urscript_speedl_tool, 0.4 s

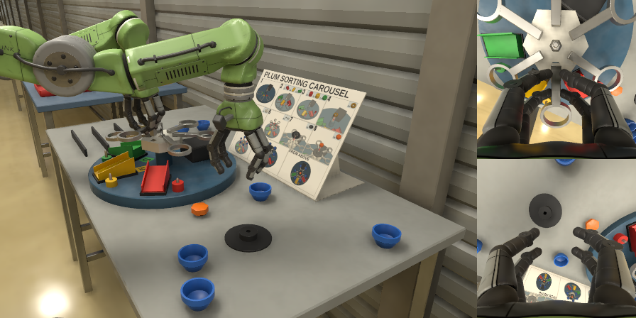R 0 335 756, 0 100 0, -90 0 44, 51, tips 19 -33 147, 18 34 147, -18 34 146, -18 -34 147. L -250 325 1008, 6 99 10, 87 0 -49, 9, tips 19 11 145, 18 -14 145, -18 -13 145, -18 12 145. Base. Camera 489, 0 39 92, 100 0 0

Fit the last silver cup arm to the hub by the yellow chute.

speedl(in_tool([0.000, 0.000, 0.000, 0.00, 0.00, 0.00]), a=5) # right
rq_move(152) # right
set_thumb([0.000, 0.000, 0.000]) # right
set_index([0.000, 0.000, 0.000]) # right
set_middle([0.000, 0.000, 0.000]) # right
set_ring([0.000, 0.000, 0.000]) # right
speedl(in_tool([0.000, -0.003, 0.010, 0.00, 0.00, 0.00]), a=5) # left
rq_move(255) # left
set_thumb([0.000, 0.000, 0.000]) # left
set_index([0.000, 0.002, -0.003]) # left
set_middle([0.000, 0.000, 0.000]) # left
set_ring([0.000, 0.000, 0.000]) # left
set_base([0.000, 0.000, 0.000])
